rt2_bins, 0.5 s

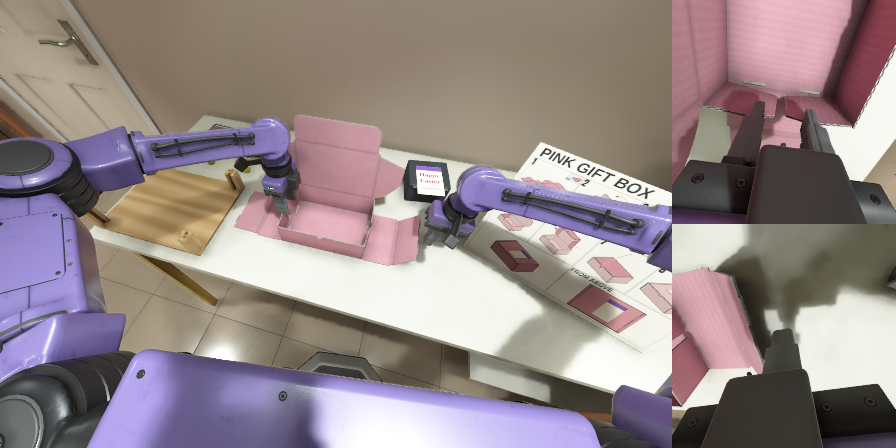R 475 -192 54, 2 16 -99, -13 -98 -16, 0. L 526 195 81, -2 0 -100, -99 15 2, 41. Base. Head 7 56. Camera 117 8 618, 55 7 -83, 12 -99 0

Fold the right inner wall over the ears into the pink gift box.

0 131 152 127 172 123 128 255 128 128 128 128 128 128 141 128 128 128 128 128
